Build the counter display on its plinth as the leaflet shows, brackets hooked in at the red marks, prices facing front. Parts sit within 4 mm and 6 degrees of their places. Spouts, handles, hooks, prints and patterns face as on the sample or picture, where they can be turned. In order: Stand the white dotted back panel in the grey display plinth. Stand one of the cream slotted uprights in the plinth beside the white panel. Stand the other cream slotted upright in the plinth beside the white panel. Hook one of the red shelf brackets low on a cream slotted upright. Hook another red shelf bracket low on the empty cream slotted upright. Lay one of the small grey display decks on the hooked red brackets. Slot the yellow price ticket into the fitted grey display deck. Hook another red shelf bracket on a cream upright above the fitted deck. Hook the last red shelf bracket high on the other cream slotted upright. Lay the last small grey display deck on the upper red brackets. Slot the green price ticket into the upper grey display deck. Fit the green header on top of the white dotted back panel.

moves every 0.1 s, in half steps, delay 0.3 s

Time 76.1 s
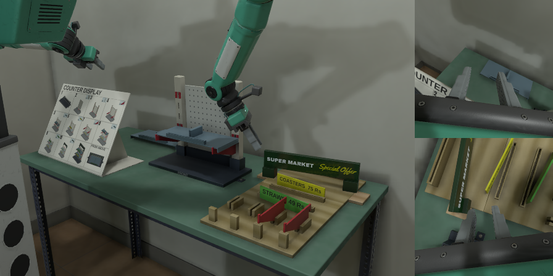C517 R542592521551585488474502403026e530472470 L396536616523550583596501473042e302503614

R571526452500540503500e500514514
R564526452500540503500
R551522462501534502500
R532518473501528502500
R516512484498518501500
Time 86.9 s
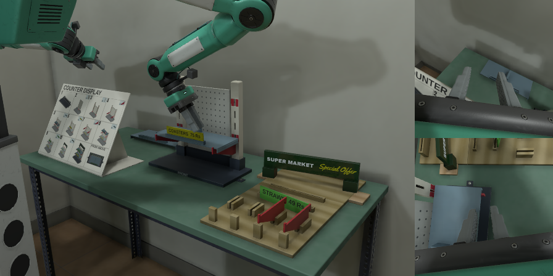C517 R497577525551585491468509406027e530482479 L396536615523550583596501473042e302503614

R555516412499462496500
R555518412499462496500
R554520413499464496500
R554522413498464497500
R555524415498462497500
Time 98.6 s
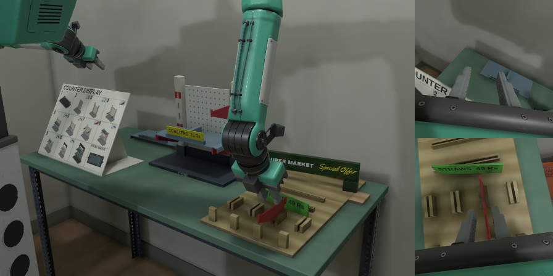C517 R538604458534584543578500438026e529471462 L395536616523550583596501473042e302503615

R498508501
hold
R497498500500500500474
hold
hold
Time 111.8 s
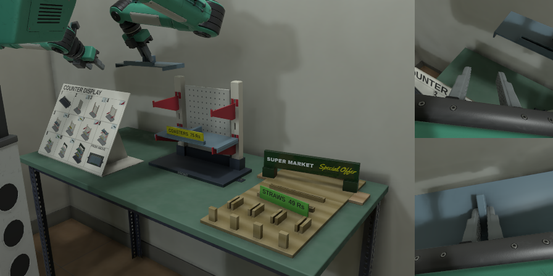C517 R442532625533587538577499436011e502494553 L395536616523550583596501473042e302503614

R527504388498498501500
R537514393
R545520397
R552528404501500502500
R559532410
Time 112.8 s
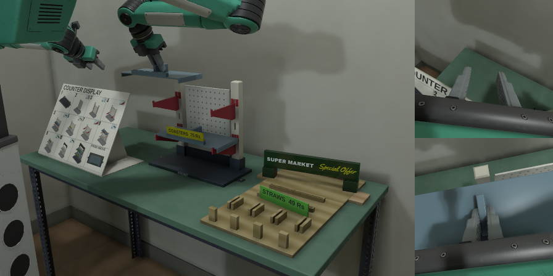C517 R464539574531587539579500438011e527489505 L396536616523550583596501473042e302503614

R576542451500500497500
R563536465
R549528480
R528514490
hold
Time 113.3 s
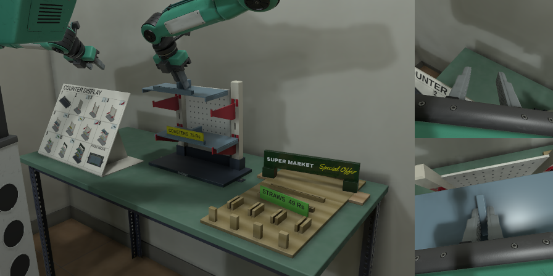C517 R484551561531586540579500438011e531475478 L396536616523550583596501473042e302503614

hold
hold
R496498498
hold
R497502500
R500506503503500500500
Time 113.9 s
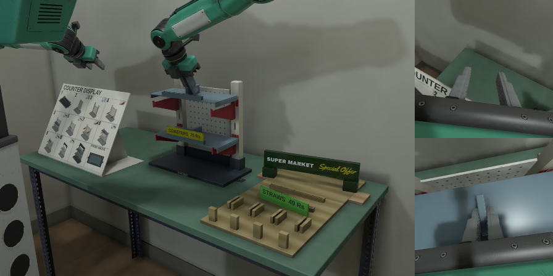C517 R488553560532586540579500438011e531473475 L396536616523550583596501473042e302503614

R500508503
R500508503
R500508503
R500508503
R498508501
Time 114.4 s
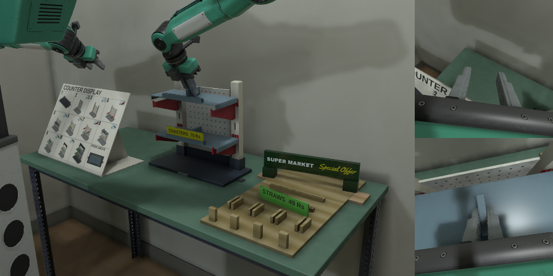C517 R488555561531586541579501438011e531474476 L396536616523550583596501473042e302503614

R498508501
R497508500
R497508500
R499508498
R499506498
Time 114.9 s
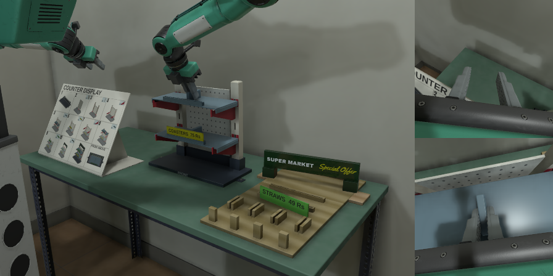C517 R488558562531586541579501438011e531475477 L396536616523550583596501473042e302503614

hold
R497498500
hold
hold
R496498498501498502519
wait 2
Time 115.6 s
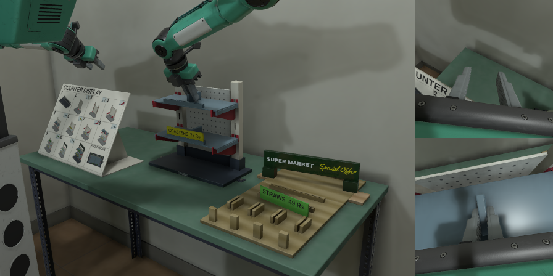C517 R488559562532586540578500438011e531476477 L396536616523550583596501473042e302503614

hold
R496492498
R494470492500502500500
R496450483502508499500
R508452470502520499500
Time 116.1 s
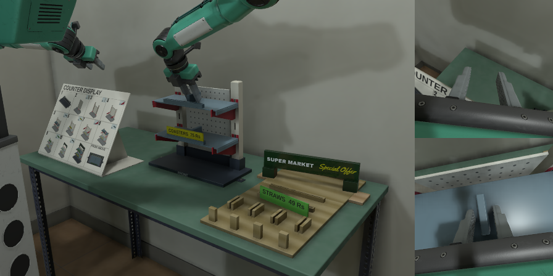C517 R488559561531586541579501439030e531475477 L396536616523550583596501473042e302503614

R524466458500532500500
R540480450500538500500
R546490443501538502496
R551498437501538502500
R552504434500538500500
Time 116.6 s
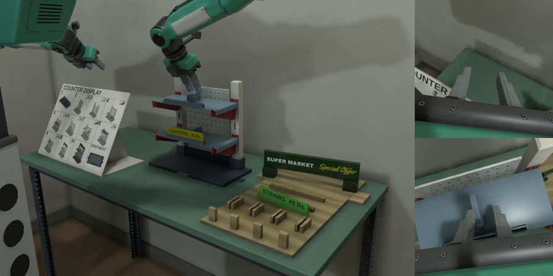C517 R491550555537586536568501427030e531468471 L396536616523550583596501473042e302503614

R553512433498538501500
R556520434498540501500
R559526431500540500500
R558532430500538500500
R557538428500538500500
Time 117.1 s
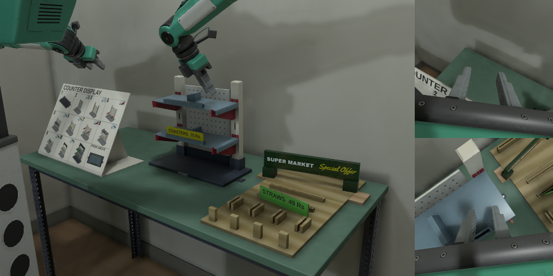C517 R506552539546586521539502408026e529458461 L396536616523550583596501473042e302503614

R557542428500538500500e494490485
R557548428498538501500e495498486
R558552430498538501500e498500494
R555558429498540501500
R553562429500538500500
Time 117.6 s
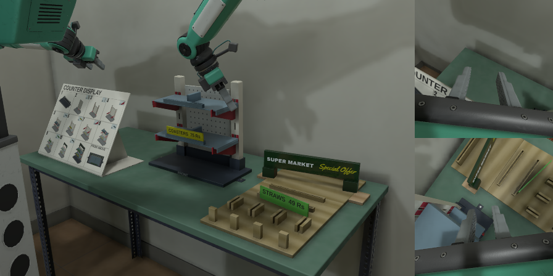C517 R521562521550586504505502400026e527453456 L396536616523550583596501473042e302503614

R551564430500538500500
R551564430498538501500
R550564433498538501500
R547566435500538500500
R544566437500538500500
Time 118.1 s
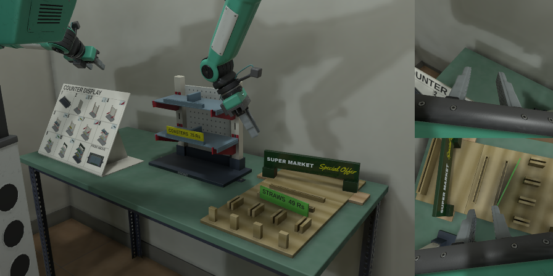C517 R536578503548587486470501404026e528455458 L396536616523550583596501473042e302503614

R539562441500538500500
R534556447500538500500
R527548454500536500500
R517538466500528500500
R509526479500520500500
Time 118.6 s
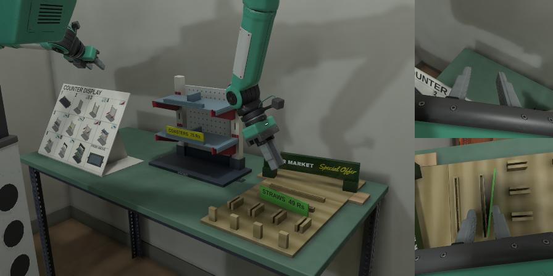C517 R548596487539587470440500420026e530464463 L396536616523550583596501473042e302503614

R502512489500510500500
hold
hold
hold
hold
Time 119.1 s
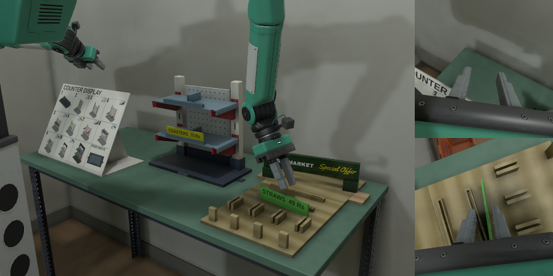C517 R552604480532587463425500433026e530469466 L396536616523550583596501473042e302503615

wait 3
R500518493
R504538488
R505546487
R505536489499500498500
R501518492
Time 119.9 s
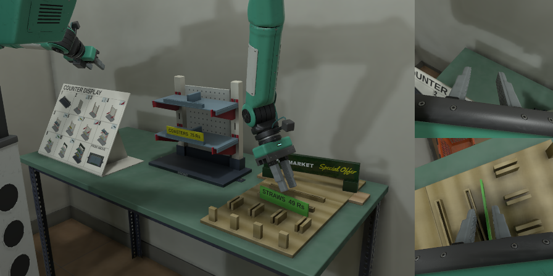C517 R552608479533587463426500433026e530472467 L395536616523550583596501473042e302503614

R499504498500500500500
hold
R497498500500500500474
hold
hold
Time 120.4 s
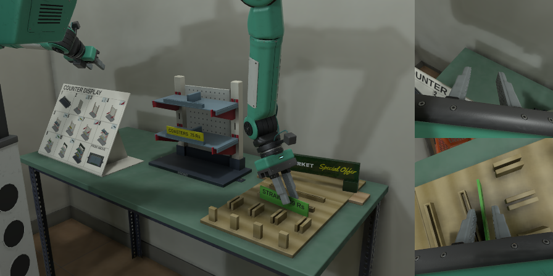C517 R553613478533587463425499433026e530476469 L396536616523550583596501473042e302503614

hold
R498492501
R491470509
R483444517500498500500
R462430536502496499500
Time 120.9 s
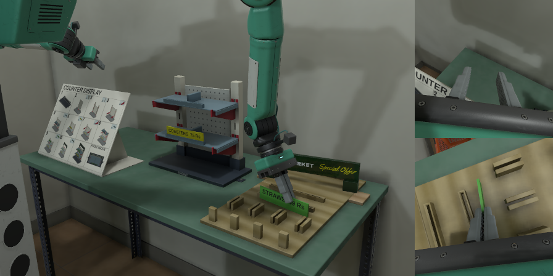C517 R553613478533587463426499433003e530476469 L396536616523550583596501473042e302503614

R442428553502494499500
R429428562502494499500
R427428559500494500500
R425428553500496500500
R422426550502496499500
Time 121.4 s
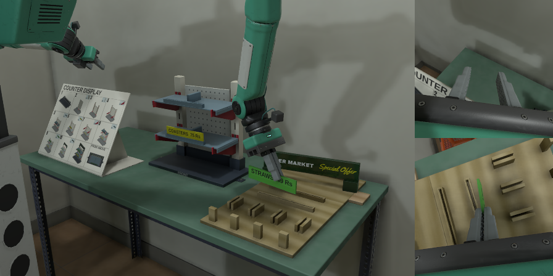C517 R543597488535587465428500430003e530466464 L395536616523550583596501473042e302503614

R421426548502494499500
R421426548500494500500
R421426548500496500500
R421426551500496500500
R420430554500496500500
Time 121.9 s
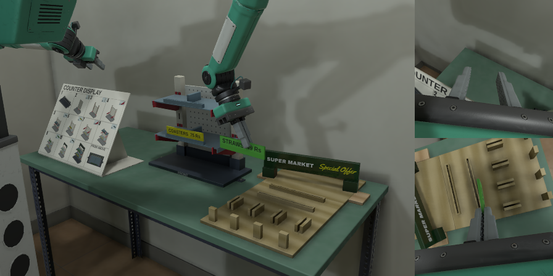C517 R524578502537587467432501427003e530461462 L396536616523550583596501473042e302503614

R422432555500496500500
R424436563500496500500
R424440569500496500500e509546562
R426448579500496500500
R432454584500496497500
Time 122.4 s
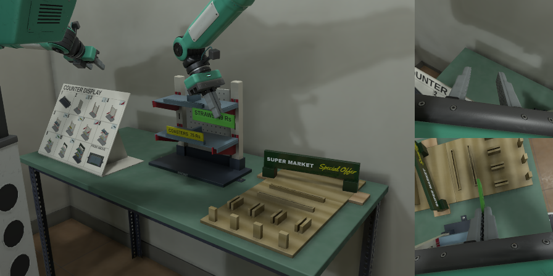C517 R505560516538587469435502424003e531465467 L396536616523550583596501473042e302503614

R438466590499496498500
R446476590
R459488578502498499500
R473498558
R486500532
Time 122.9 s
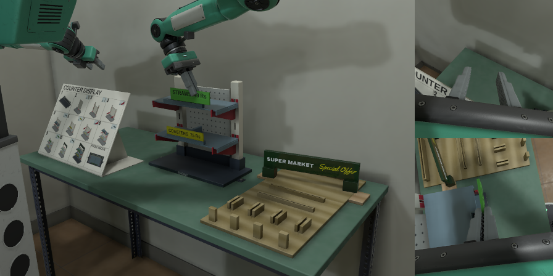C517 R487549541540587470437502422003e531480491 L396536616523550583596501473042e302503614

R492500510
hold
hold
hold
hold
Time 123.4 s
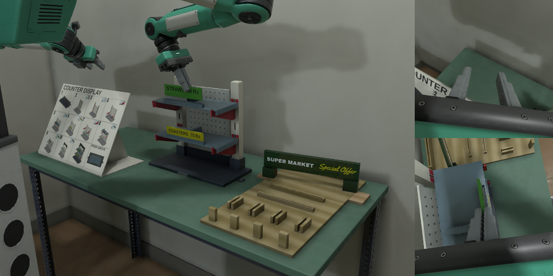C517 R485549547541587471438503422003e529484499 L396536616523550583596501473042e302503614

R499500498
R498504497499498498500
R498508494
R497510495
R498510497
R498510497
R498510497
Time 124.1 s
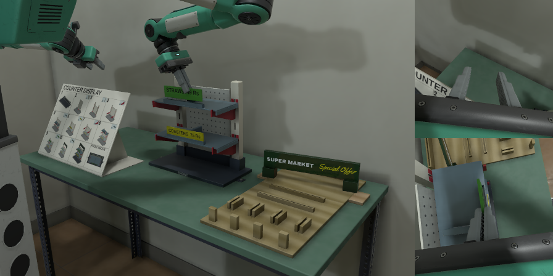C517 R485551546541586471439503421003e529485499 L396536616523550583596501473042e302503614

R496510498
R496510498
R496508498
R498508497
hold
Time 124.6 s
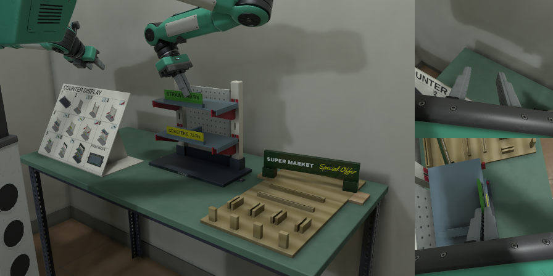C517 R485554546541586471438503421003e529486499 L396536616523550583596501473042e302503615

hold
hold
R499498498500500500500
hold
hold
hold
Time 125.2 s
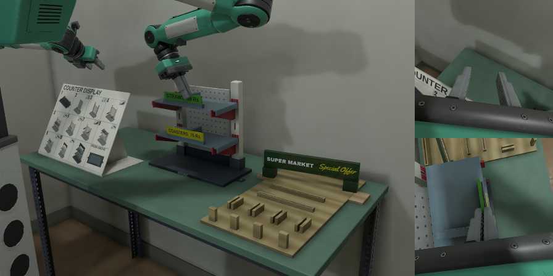C517 R485555546541587472438503421003e529487499 L396536616523550583596501473042e302503614

hold
hold
hold
hold
R497498500500500500520
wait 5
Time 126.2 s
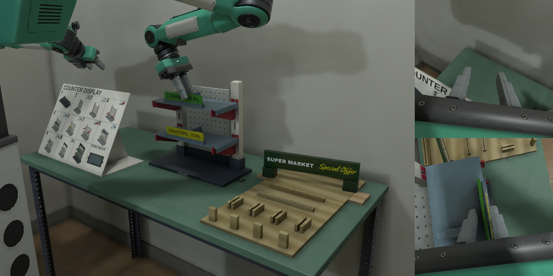C517 R485555546541587472438503421023e529487499 L396536616523550583596501473042e302503615

R500478493
R510458486498498501500
R539458465498496501500
R568474447498496501500
R588488441499496498500
R593498444500496500513
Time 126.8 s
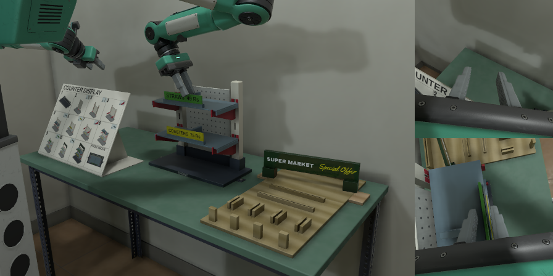C517 R486550544541587471439502421023e531482494 L396536616523550583596501473042e302503615

R596510452500494500500
R596518459500494500500
R596526466499494498500
R595532472
R594540478498496501500
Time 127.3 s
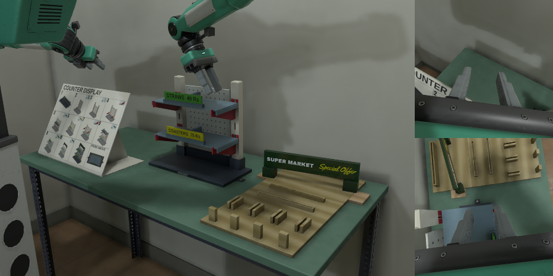C517 R510550531542587473443502418036e531465469 L396536616523550583596501473042e302503614

R595546482498494501500
R592552489500494500500
R590554493502494499500
R587558498500494500500
R585560499
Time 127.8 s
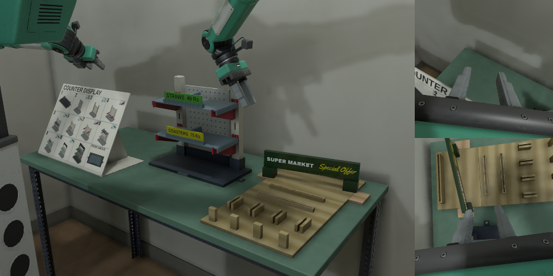C517 R536561525542587473446500416036e530461464 L396536616523550583596501473042e302503615

R583564503500496500500
R581566504500494500500
R577566502500494500500
R572562501500496500500
R556552500500496500500e501534536
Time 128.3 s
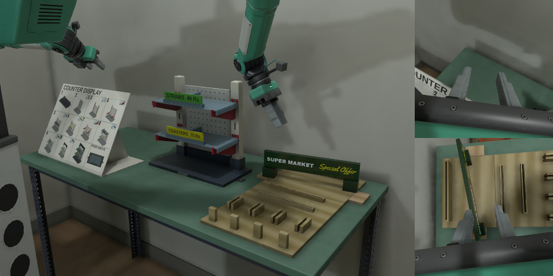C517 R559577525543587475450500413036e531468469 L396536616523550583596501473042e302503614

R539540500502496499500e501526533
R520520501
hold
hold
hold
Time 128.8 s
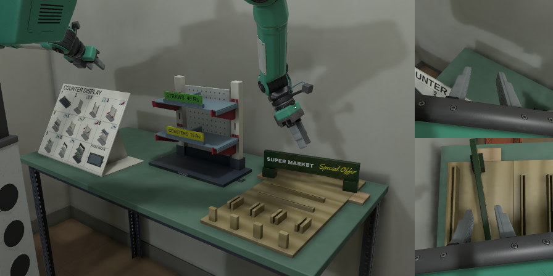C517 R575592525544587476453499412036e531475477 L396536616523550583596501473042e302503614

hold
hold
R502518496
R505538494
R507550493
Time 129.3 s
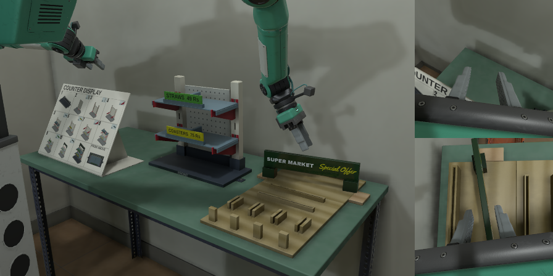C517 R575592525544587477453500412036e531475477 L396536616523550583596501473042e302503614

R510550493
R508544494
R504532495
R501514494
hold
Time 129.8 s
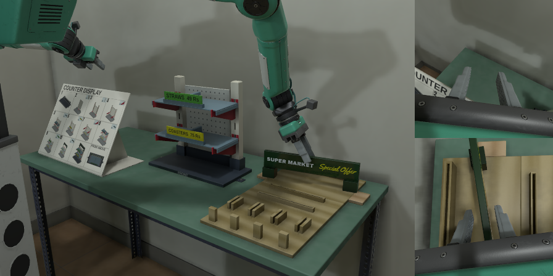C517 R577604524544587477453500412036e530483482 L396536616523550583596501473042e302503614

hold
R497496500500500500465
hold
hold
hold
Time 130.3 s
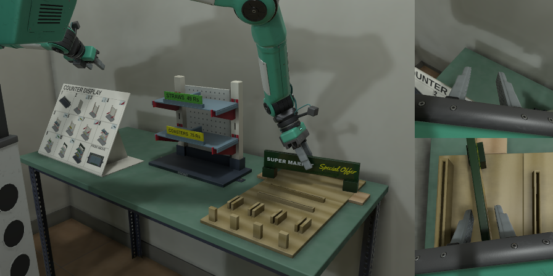C517 R578606523544587477453500412013e530484483 L396536616523550583596501473042e302503614

R497492500
R496468505
R492438513502504499500
R480416534500508497500
R468408555500510497500
R461406562500510497500
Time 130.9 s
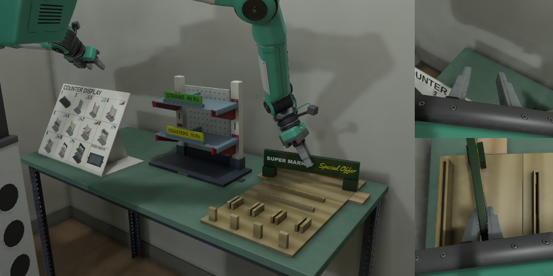C517 R578602524544587477453500412011e530481481 L396536616523550583596501473042e302503614

R459406560502510499500
R456404555502510499500
R452404551502508499500
R447404547502506499500
R445406544500506500500
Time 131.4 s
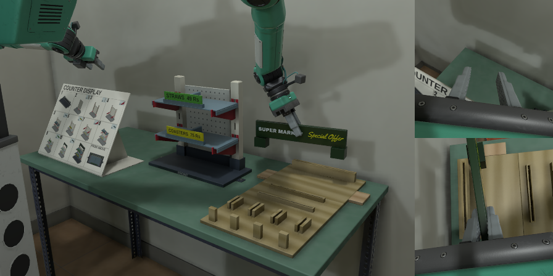C517 R569579538543586474446501416011e532473479 L396536616523550583596501473042e302503614

R441406541500506500500
R437408542500506500500
R432412538500506500500
R426416537e503496525
R419420535498502501500e503496532
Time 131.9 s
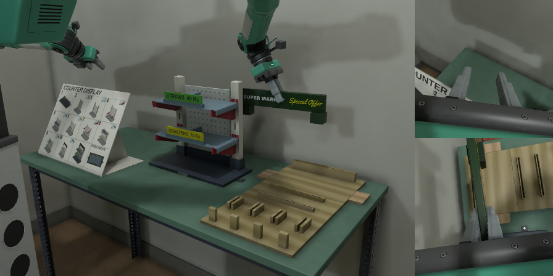C517 R556555550542586472441503419011e532470479 L396536616523550583596501473042e302503614

R413426537498502501500e503500539
R408436536
R402444535500502500500
R396454536
R393464536501500502500
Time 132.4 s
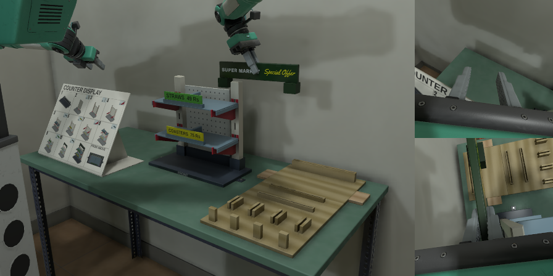C517 R536534560541586470439502421011e533469487 L396536616523550583596501473042e302503615

R393480536e490512583
R398492535e489496586
R416502530e488494577
R437510522e488498560
R466508511e491502536
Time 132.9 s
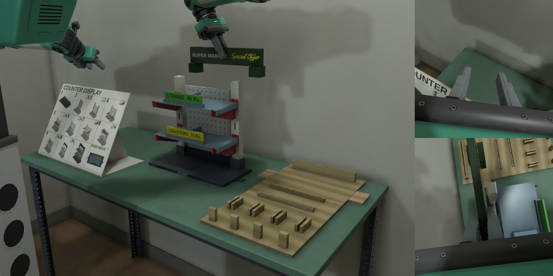C517 R510526569541586470439502421011e531472505 L396536616523550583596501473042e302503614

R487502502e494506516
R498498497500500500500e497502507
Re497500507
R497496500
hold
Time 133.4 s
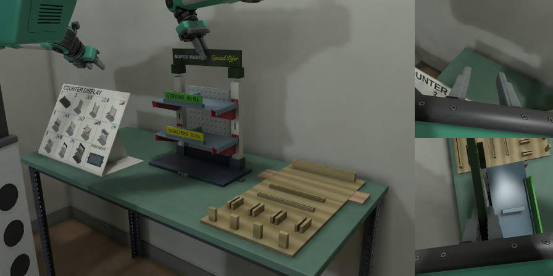C517 R499527573540587470439502421011e530472512 L396536616523550583596501473042e302503615

hold
hold
R496498498
hold
hold
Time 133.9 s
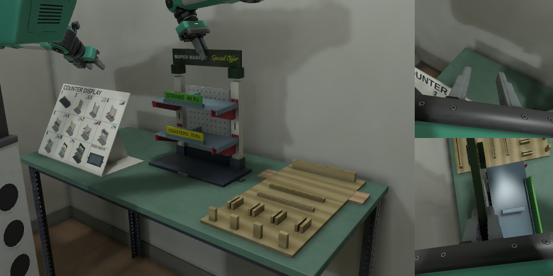C517 R499527573540586470439502421011e530472513 L396536616523550583596501473042e302503614

hold
R496498498
R498502497
R499506496e501492502
R500508497501500502500
R499508498
R498510497
R498510497e499498506
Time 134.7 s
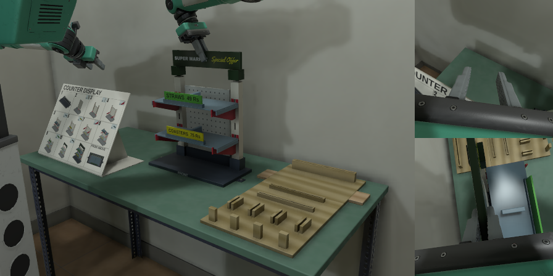C517 R499529573540587471439502421011e530471512 L396536616523550583596501473042e302503614

R496508498e499494508
R497508500e497498510
R496508498e499498506
R496508498
R496508498
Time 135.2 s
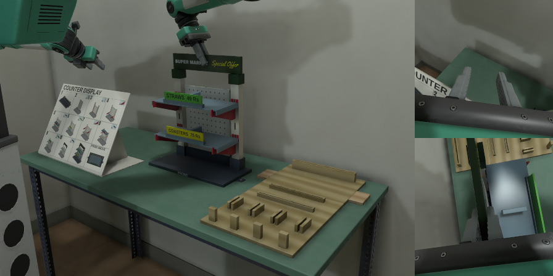C517 R499532573540587471439502421011e530470512 L396536616523550583596501473042e302503615

R496510498
R496510498e497500510
R496508498e499494508
R496508498e499494508
hold
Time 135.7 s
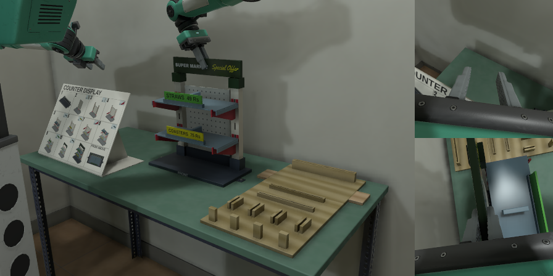C517 R499536573540587471438502421011e530471513 L396536616523550583596501473042e302503615

R496498498
hold
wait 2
R497498500500500500519
hold
hold
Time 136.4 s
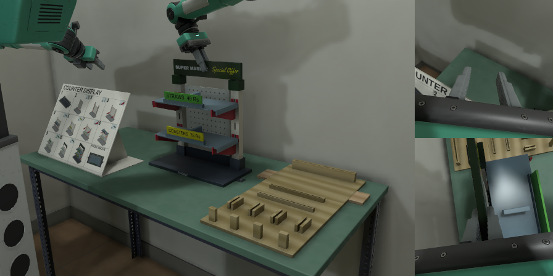C517 R499537573540587471438502421011e530470514 L396536616523550583596501473042e302503614

hold
R497492500
R492472503
R488450501e499468513
R486436480e507442495
R488430455500500500540e510438473
